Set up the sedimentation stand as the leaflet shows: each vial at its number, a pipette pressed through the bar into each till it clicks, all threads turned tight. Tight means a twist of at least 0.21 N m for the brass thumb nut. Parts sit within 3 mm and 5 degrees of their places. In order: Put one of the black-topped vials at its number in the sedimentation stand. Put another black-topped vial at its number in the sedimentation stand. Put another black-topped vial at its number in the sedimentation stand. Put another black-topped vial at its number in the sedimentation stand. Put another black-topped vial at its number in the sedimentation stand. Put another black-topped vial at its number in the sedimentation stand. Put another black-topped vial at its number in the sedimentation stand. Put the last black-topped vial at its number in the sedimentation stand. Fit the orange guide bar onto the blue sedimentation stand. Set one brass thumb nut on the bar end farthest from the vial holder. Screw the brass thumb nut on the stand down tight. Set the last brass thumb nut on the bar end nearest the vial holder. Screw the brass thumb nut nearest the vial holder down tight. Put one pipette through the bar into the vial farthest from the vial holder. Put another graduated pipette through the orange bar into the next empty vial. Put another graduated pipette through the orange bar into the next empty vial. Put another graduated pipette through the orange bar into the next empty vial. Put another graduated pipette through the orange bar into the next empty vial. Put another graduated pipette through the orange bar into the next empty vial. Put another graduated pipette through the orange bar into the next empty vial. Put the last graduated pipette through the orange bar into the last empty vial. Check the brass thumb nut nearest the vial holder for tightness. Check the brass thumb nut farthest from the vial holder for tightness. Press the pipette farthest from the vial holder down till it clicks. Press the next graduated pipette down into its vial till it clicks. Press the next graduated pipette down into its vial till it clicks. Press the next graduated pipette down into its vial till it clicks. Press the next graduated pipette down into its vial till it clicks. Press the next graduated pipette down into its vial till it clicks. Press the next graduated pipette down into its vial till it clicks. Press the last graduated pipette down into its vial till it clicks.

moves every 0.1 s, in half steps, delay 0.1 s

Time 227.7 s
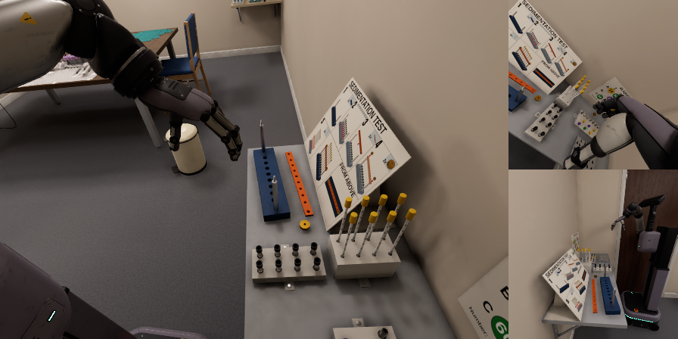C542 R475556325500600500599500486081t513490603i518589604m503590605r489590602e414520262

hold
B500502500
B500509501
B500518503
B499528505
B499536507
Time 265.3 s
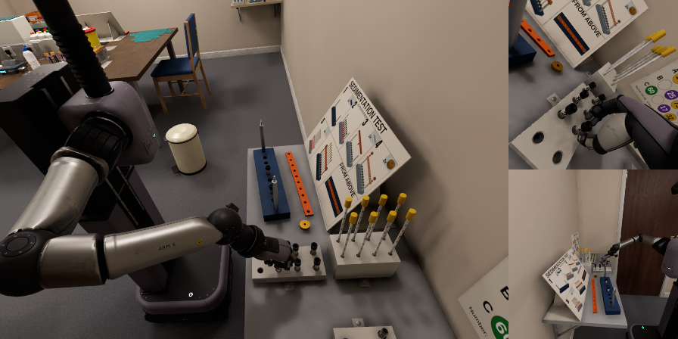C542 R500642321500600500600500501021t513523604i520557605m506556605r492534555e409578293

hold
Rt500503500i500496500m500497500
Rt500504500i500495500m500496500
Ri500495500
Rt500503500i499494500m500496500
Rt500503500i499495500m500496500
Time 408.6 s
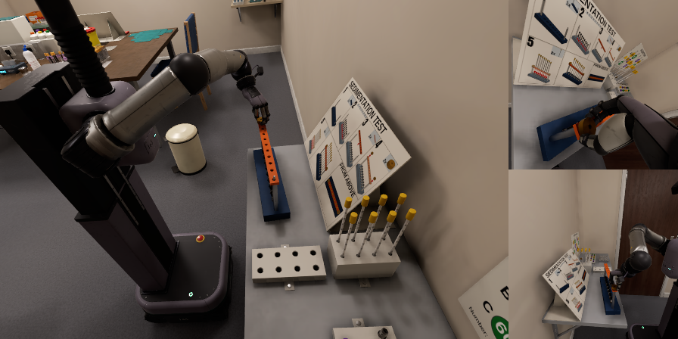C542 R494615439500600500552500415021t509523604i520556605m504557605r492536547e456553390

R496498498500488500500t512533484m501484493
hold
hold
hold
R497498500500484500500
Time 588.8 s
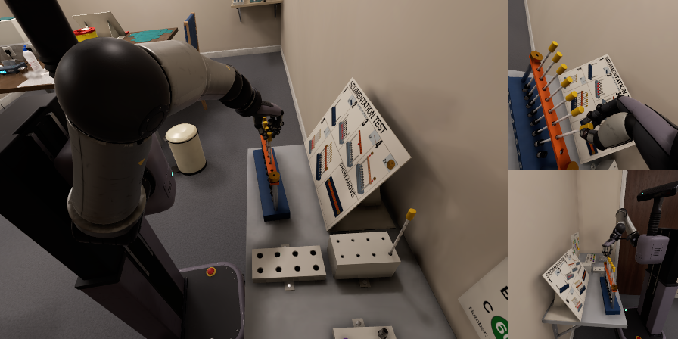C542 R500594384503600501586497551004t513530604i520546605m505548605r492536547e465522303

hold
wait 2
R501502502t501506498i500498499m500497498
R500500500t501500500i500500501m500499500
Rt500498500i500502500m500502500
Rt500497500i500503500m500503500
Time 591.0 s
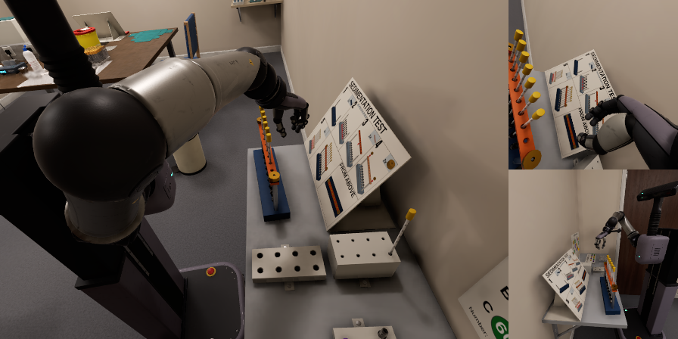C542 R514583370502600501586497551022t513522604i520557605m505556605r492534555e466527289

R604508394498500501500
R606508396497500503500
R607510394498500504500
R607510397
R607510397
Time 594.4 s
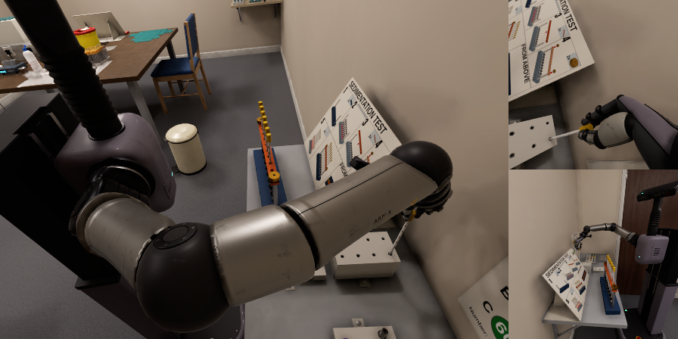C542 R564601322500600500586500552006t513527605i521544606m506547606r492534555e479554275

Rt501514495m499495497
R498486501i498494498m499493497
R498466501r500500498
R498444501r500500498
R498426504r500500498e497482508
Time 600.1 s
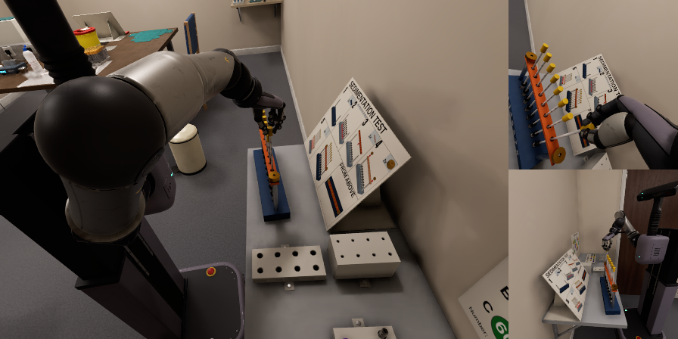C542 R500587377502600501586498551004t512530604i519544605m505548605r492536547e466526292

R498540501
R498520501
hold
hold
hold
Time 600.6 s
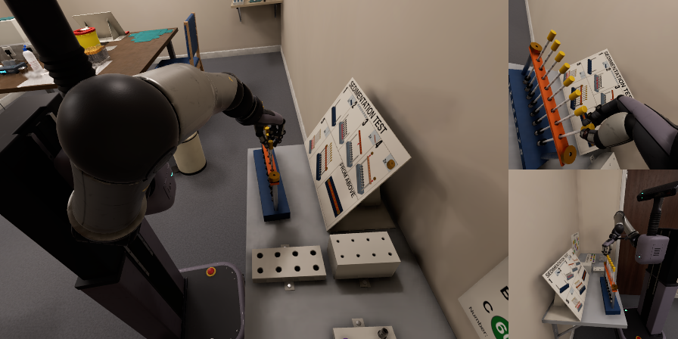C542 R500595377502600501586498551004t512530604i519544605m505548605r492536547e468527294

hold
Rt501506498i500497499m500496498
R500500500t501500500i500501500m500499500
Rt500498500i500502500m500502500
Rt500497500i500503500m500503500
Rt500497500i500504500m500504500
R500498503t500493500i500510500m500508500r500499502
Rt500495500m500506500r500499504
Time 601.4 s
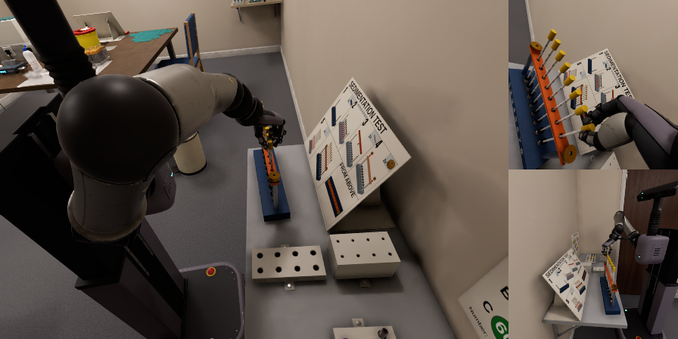C542 R500595377501600500586499551011t512526605i520548605m505551605r492536547e468527294

Ri500507500r500500505
Rm501501500r500499505
R498496501r500499504
R498480501r500499504
R502464496t500496500i500504500m500504500
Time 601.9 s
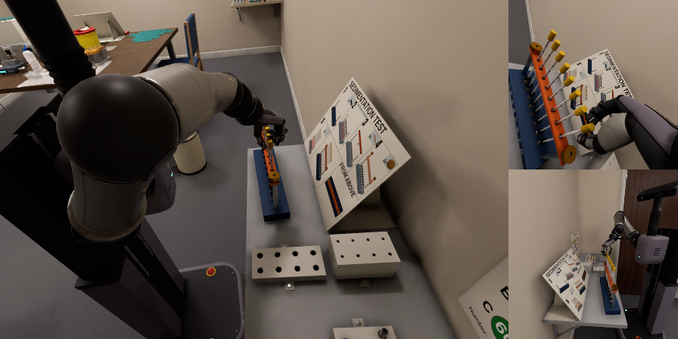C542 R500595377501600500586499551022t512522605i520556605m505556605r492534554e468527294

R509458471500498500500t500494500i500506500m500506500
R518468445500494500500
R515510437498482501500
R507554447498470501500e515554432
R497588469497466503500
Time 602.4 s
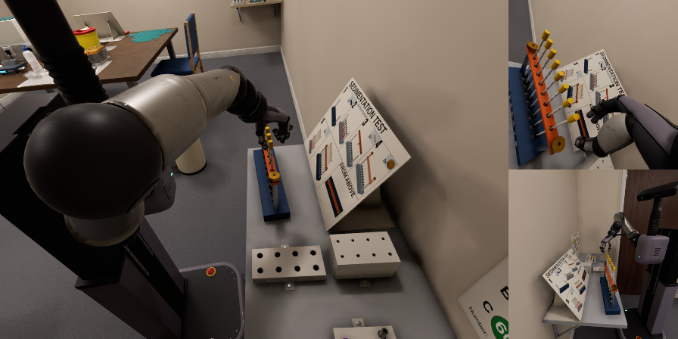C542 R502591370501600501583499555033t512516605i520562605m506562605r492534555e466529286

R491600489498472501500
R492598499498482501500
R493592504
R494578502
R497562503e532520512
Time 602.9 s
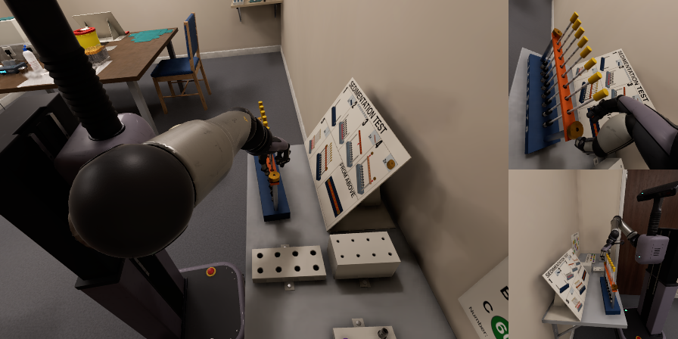C542 R501609367500600500574500567034t512516605i520562605m506562605r492534555e471536282

R497540503e522518507
R498522501e513512502
hold
R498502501
hold
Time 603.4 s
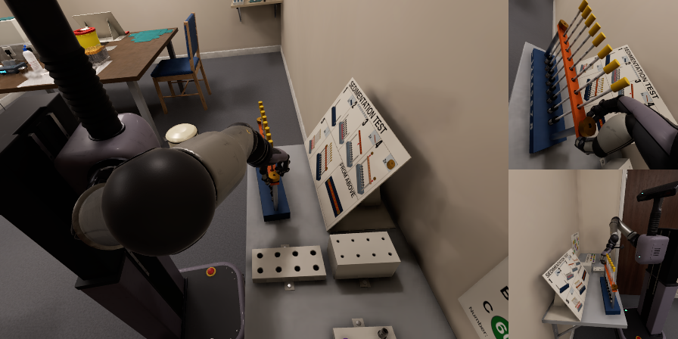C542 R501615367500600500574500567034t512516605i520562605m506562605r492534555e475539284

hold
Rt501501500i500499500m500499500
R501498504t501506500i500496500m500496500
Ri500490500m500490500
Rt500505500i500495500m500495500
Rt500505500i500501500m500500499
R497500500t501513497i499495499m500495498r500500499
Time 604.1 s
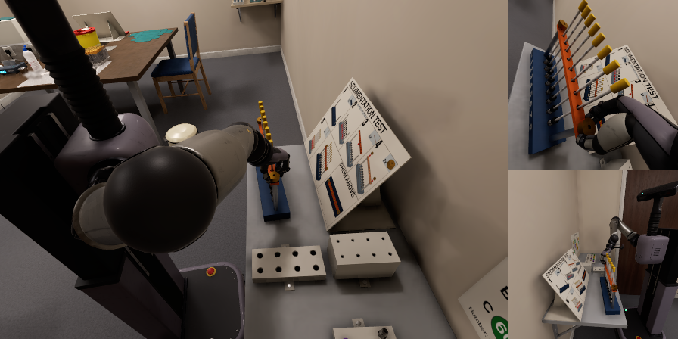C542 R501615368500600500574500567025t513520605i520557606m506558606r492534555e475539284

Rt502525491i499488496m499488495r500500497
R498500501500502500500t504533485i498482494m499482493
R500500503500512500500i498482494
R500498503500522500500t503532485i497482493m500482492r500500498
R500498503500532500500i497482494r500500498
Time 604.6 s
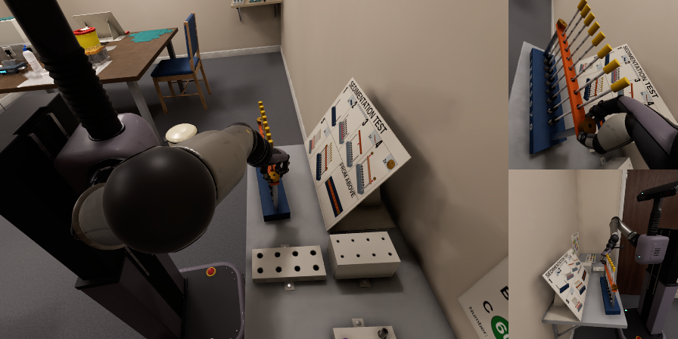C542 R501615367500600500577500564021t513523604i521557605m505557605r492534552e475538285

R500498503500536500500t504532485r500500498
R498498501500538500500
R498500501500536500500r500500498
R500500500500528500500
Rt509533484m497482492r500500498
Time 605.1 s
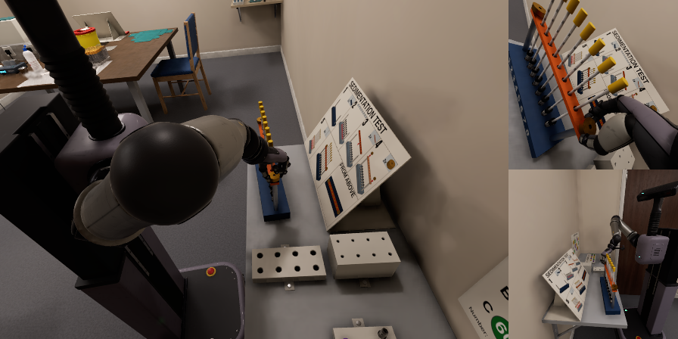C542 R501615368500600500589500545021t508523604i521555605m507558605r492534549e476536290

hold
Rt512533484r500501498
hold
R502498499
hold
Rt513533485r500501500
R502498499500504500500
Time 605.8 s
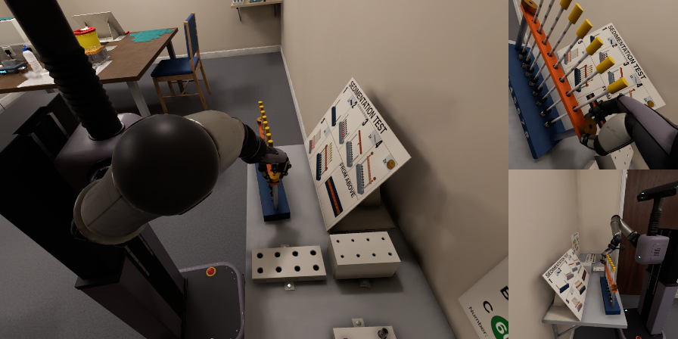C542 R501615368500600500591500542020t508523604i521555605m504557605r492535547e476535291

R500498500500512500500
R500498500500522500500
R500498500499522498500
Rt514533484i496482493
hold
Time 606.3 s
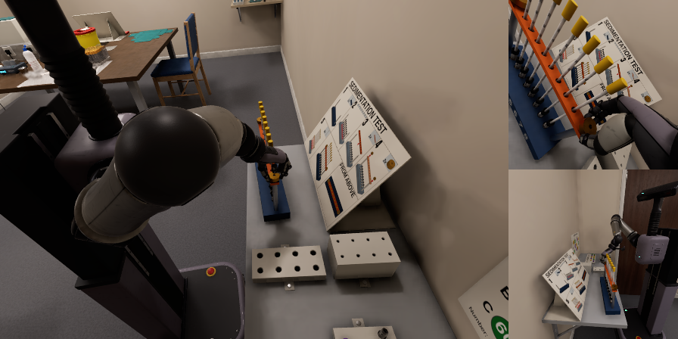C542 R501615368500600500594500534020t509523604i521555605m504557605r492536547e476534294

hold
hold
hold
R500500500500484500500
R500500500500470500500t512526490i497486496m500486495e501516467
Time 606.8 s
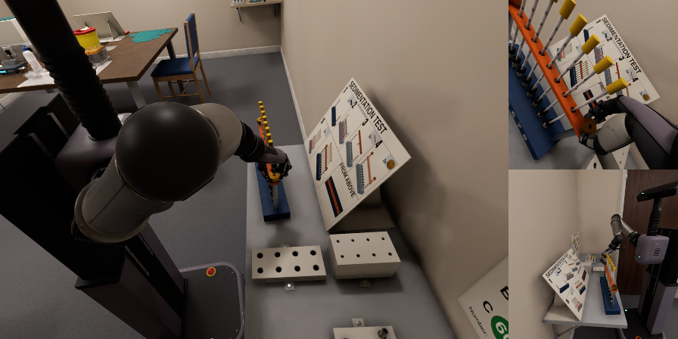C542 R501615368501600500594500534020t510523604i521555605m504557605r492536547e476534294

R500498500500470500500t504509498i499495499m500495499
R500498500500480500500t499499500i500501500m500501500
Rt498498500i500502500m500502500
Rt498497500i500503500m500504500
R498500501t499497500i500504500m500504500
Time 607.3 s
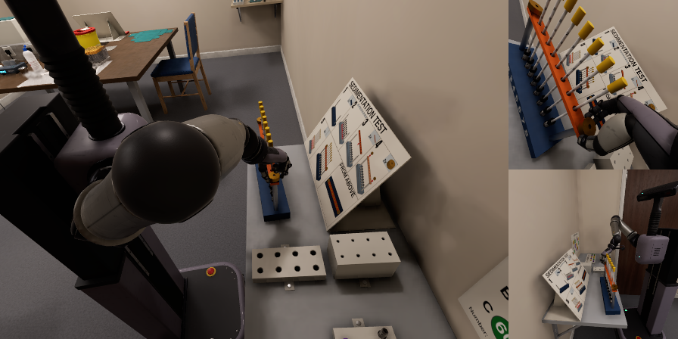C542 R501615368501600500589500547026t510520604i522558606m504559605r492536547e476536290

Rt501494500i499505500m500506500r500499504
Rt502496500i498503500m501502500r500498505
Rr500498506
Rt502500500r500499504
Rr500500503
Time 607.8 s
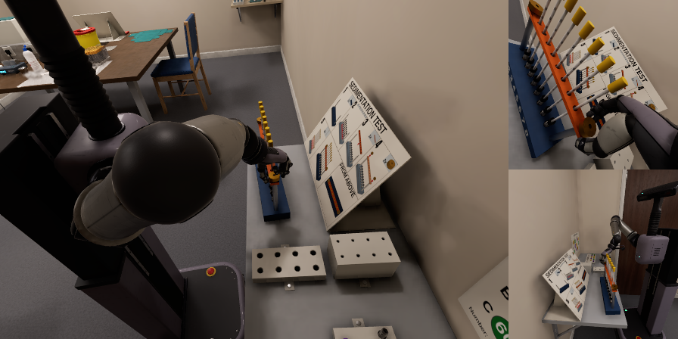C542 R501615368501600500589500546035t511515604i520562606m505563606r492534553e476536290

Rr500500502
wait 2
R498482501
R498464501
R500444503
R498434501
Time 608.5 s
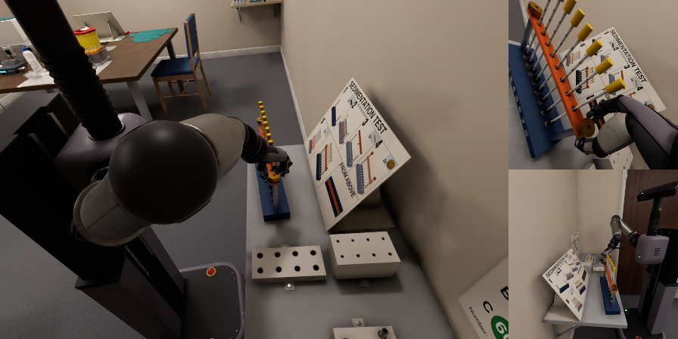C542 R501614368500600500589500546034t512516604i520563606m505563606r492534555e475535289

R498430501
R500426503
R505414509e475488487
R510404521498498501500
R515396545497496500500
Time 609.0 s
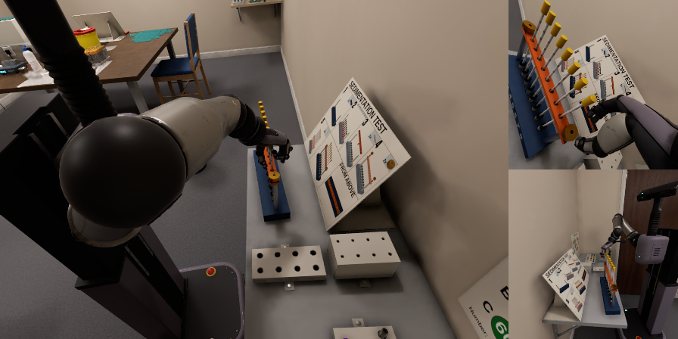C542 R501601368501600500589499546034t512516604i520563606m505563605r492534555e469532286

R516398571495492497500
R512412600491482492500
R504430621485474489500e516470608
R498450629481468487500e521478619
R492466626483468486500e518486616
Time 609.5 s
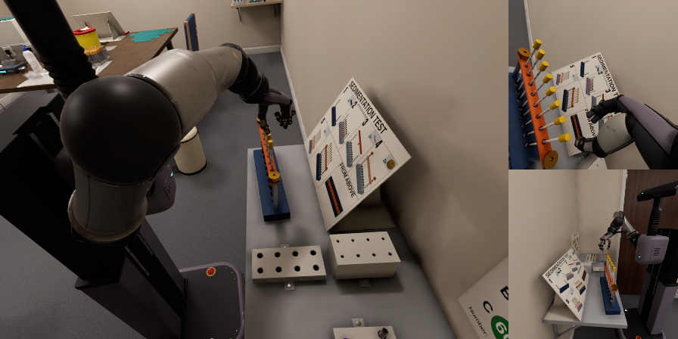C542 R504582383504600495584499554034t512516604i520563606m505563606r492534555e470526301

R491478606485474489500e511492599
R490484580491482492500e506496574
R492490549
hold
R498498510
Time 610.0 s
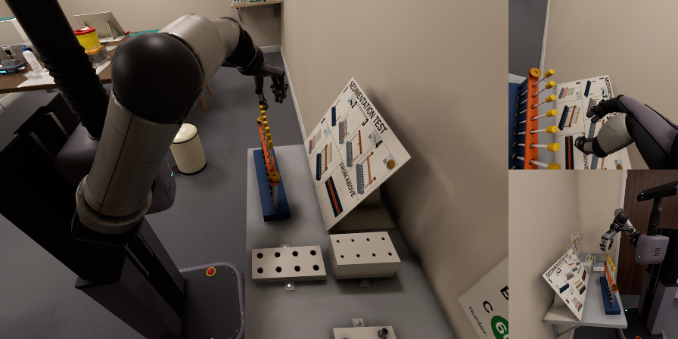C542 R503578399511599487576500566034t512516604i520563606m505563606r492534555e471525315

hold
hold
hold
B500503505
B501512519
B502522537
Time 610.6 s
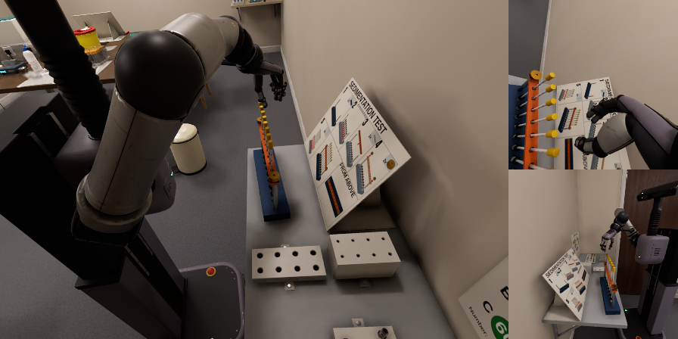C542 R502578401512599488575499566034t512516604i520563606m505563605r492534555e472525318

B503528547
B503526544
B502517528
hold
hold
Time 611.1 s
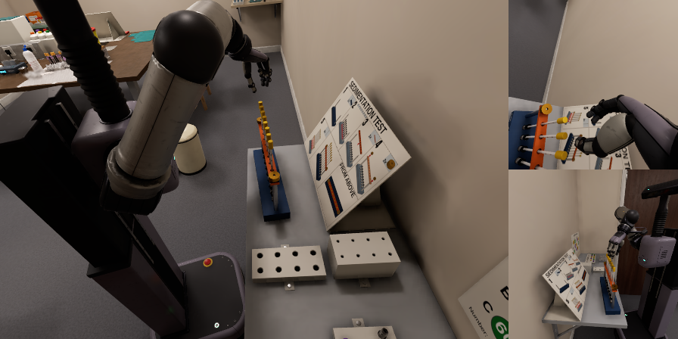C542 R495578426513598489566500575034t512516604i520563606m505563606r492534555e475525336

hold
hold
hold
hold
hold
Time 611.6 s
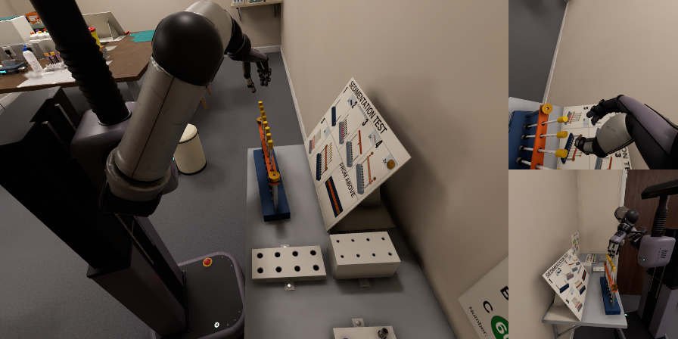C542 R495578424513599489566500575034t512516604i520563606m505563606r492534555e475525336

hold
R490510513
R482524531
R473548555496498495500
R471568570493494492500
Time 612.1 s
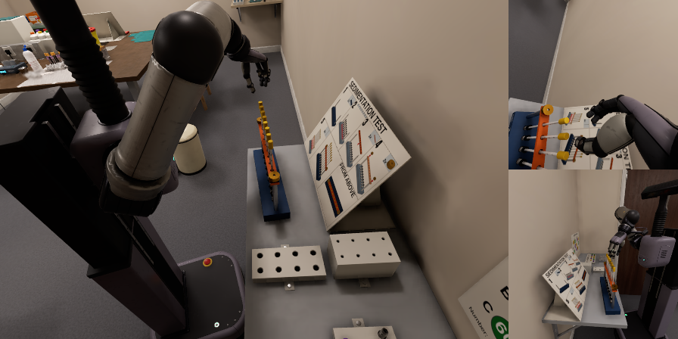C542 R494579426513599489566500575034t512516604i520563606m505563606r492534555e474525340

R482592571486490483500e487518601
R497608564482484476500e488526603
R508612543481484474500e490530590
R514610525483486477500e492530573
R509602511e497528555
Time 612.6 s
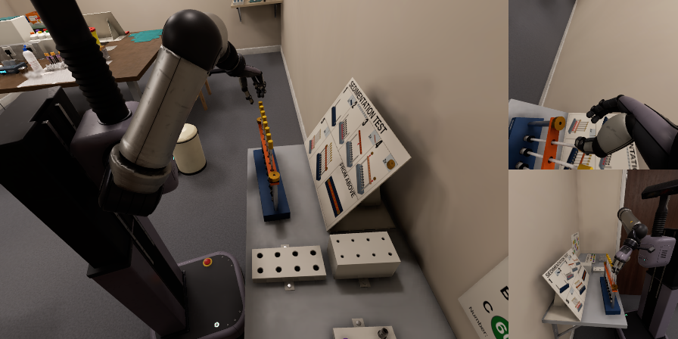C542 R492597438526595481560500580034t512516604i520563606m505563606r492534555e472529357

R505594503e501526544
R501580502e503524534
R500564500499498498500e502520527
R499542498e502514517
R497522500
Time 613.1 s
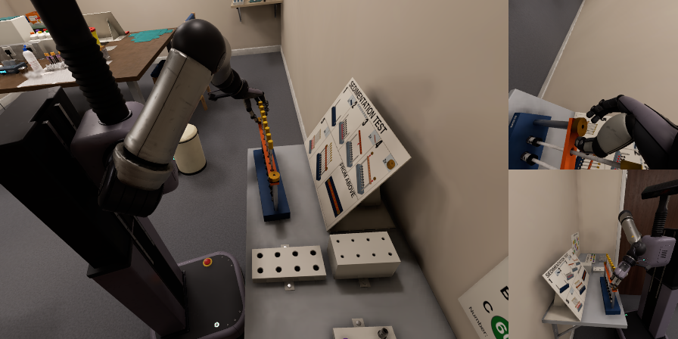C542 R494613438530593478558500582034t512516604i520563606m505563606r492534555e472533364

hold
hold
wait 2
R502498499t500501500i500499500m500499500
Rt500504500i500495500m500495500
Rt500511500i500494500m500489500
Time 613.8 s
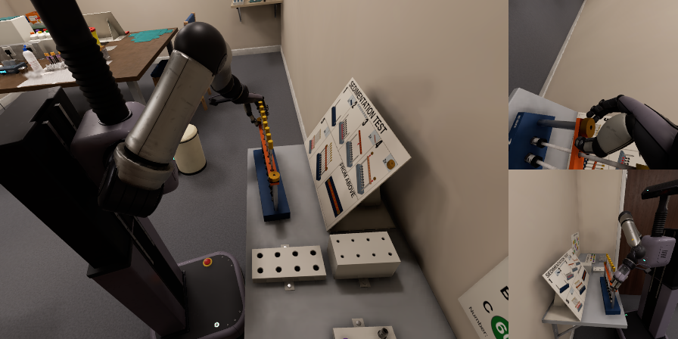C542 R493615438531593478557500582032t512517604i520561606m505561606r492534555e472534365

Ri500494500m500494500
R500498500t500504500i500499499m500500499
Rt501506498i499495499m500495498
Rt502519493i498488497m499488495r500500498
Rt503530487i498482495m499482493
Rt504533485i498481494m499482492r500500497
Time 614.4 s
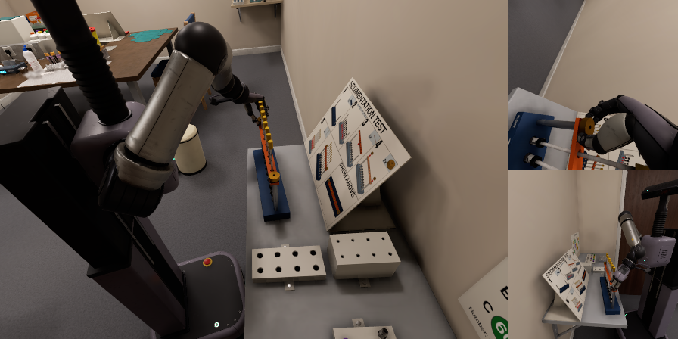C542 R494615438531593478557500582022t513522604i520557606m505557605r492534554e472534365

Rt503527490i498485495m500486494
R500498500500510500500t502523492i497487496m500487495r500500498
R498498501500520500500r500500498
R498498501500530500500t502524491r500500498e499512520
R500498500500534500500t503526490i498486495r500500498e509522519
R501498502500534500500t504529488i498484495m500485493r500500498e518530518
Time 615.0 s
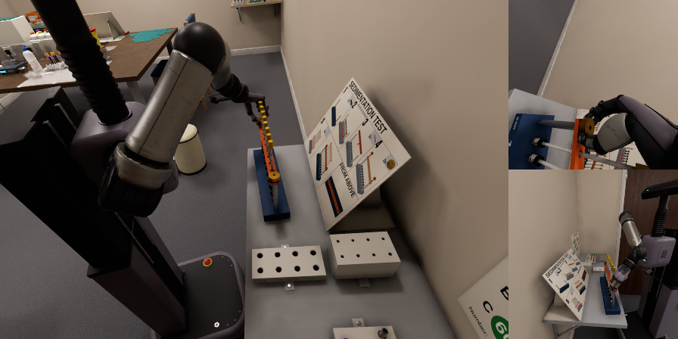C542 R494615438528593476565500576022t511522604i520557605m505557606r492534550e471534366

R503498500500536500500t506532486i498483494m500483492r500501498e523534517
R502498499500536500500t507533485i497483494m499482492e521536519
R502498499499534498500e520536517
R502498499499526498500t509534484r500501499
R500498497
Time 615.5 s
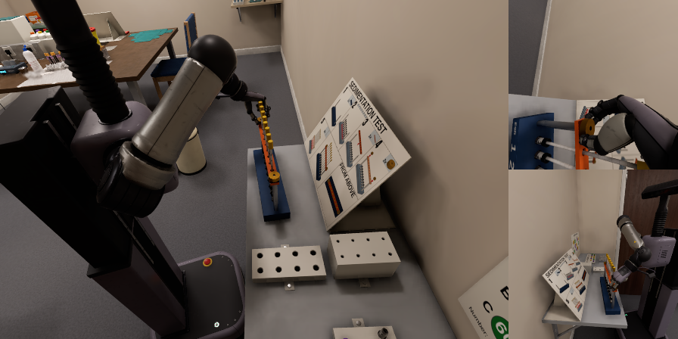C542 R494615439522593470580500560021t508522604i521555605m505557605r492535548e475540369

hold
R502498496500504500500
Rt512534484r499501499
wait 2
R500498497500494500500
R499498496500486500500t513534484
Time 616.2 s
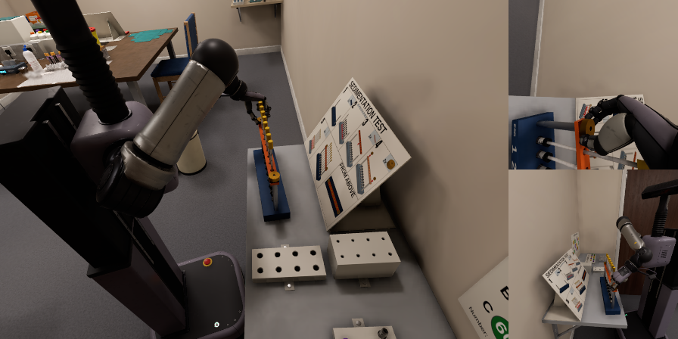C542 R494615439521593470582500557021t508522604i521555605m505556605r491536546e476542370

R499498496500478500500
R497498497498474501500t510527490i497488497m500487495
R497498497498480501500t502510498i499496499m500495499
R499498498t497499500i500500499m500501500
Rt497498500i500501500m500502500
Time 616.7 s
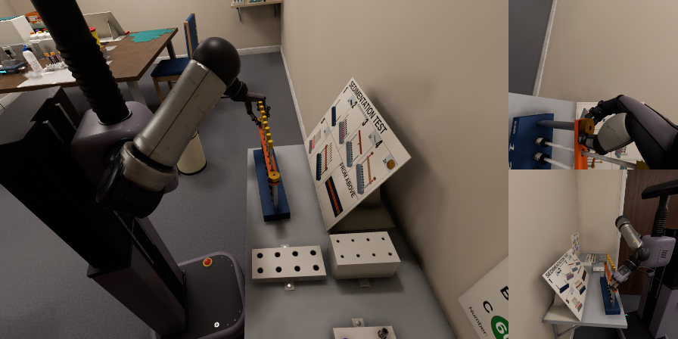C542 R494615439525593472574500567023t511522605i521557605m505557606r491537546e478541367

Rt498497499i500502499m500503499
Rt499496499i500504500m500504499
Rt502494500i500507500m500506500r500499504
Rt503496500i499506500m500503500
Rt503499500i499502500r500499504
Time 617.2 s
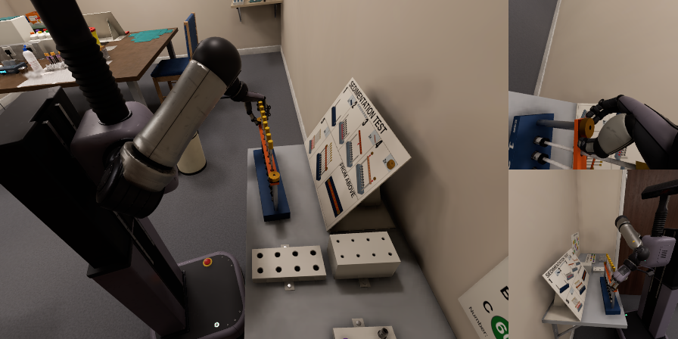C542 R494615438525593472573500568032t509517604i521561605m505562605r491536547e478541367

Rt502501500i499499500r501499504
Rr501499504
Rr500499504
Rt501500500r500499503
hold
